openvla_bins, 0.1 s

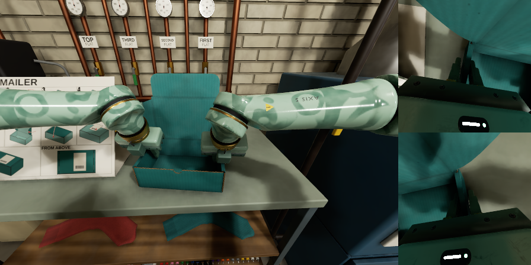R 65 82 421, 4 55 83, 100 3 -6, 19. L -155 68 439, 2 56 83, 100 6 -6, 19. Base. Head 5 28. Camera 1155, 0 -88 -47

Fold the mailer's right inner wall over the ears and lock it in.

128 127 127 128 128 128 0 128 128 129 128 128 128 0 128 128 128 128 128
